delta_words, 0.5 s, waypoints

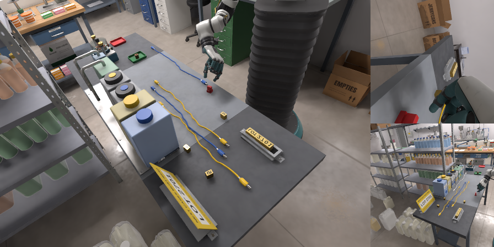R 38 612 836, -41 78 -48, 76 0 -65, 24, tips 15 20 125, 15 74 126, 6 43 74, -10 41 66, -21 39 60. Base. Camera 685, -10 74 67, 99 14 0

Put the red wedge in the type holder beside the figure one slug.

R left 6 down 24 near 18 ccw 1 close 1t500500500i500500500m500500500r500500500l501500500 B500500500
